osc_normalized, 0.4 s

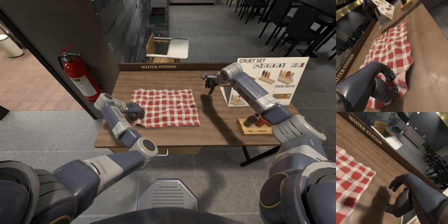R 653 -254 923, 0 0 -100, 100 0 0, 40, tips 15 19 124, 24 74 125, 7 74 125, -10 40 66, -22 39 59. L 512 188 814, 1 0 -100, -49 87 0, 22, tips 15 -31 123, 23 -68 125, 6 -67 124, -10 -40 60, -21 -40 54. Base. Head 0 54. Camera 107 -1 1452, 58 0 -81, 0 -100 0

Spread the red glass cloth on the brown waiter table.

[0.000, 0.000, 0.000, 0.000, 0.000, 0.000, 0.15, 0.000, 0.000, 0.000, 0.000, 0.000, 0.000, 0.000, 0.000, 0.000, 0.000, 0.000, 0.000, 0.000, 0.000, 0.000, 0.000, -0.002, 0.074, 0.000, 0.000, 0.000, 0.49, 0.000, 0.007, 0.002, 0.006, 0.002, 0.000, 0.000, 0.001, 0.008, -0.004, -0.007, 0.017, -0.006, 0.002, 0.012, 0.000, 0.000, 0.000, 0.000, 0.000]
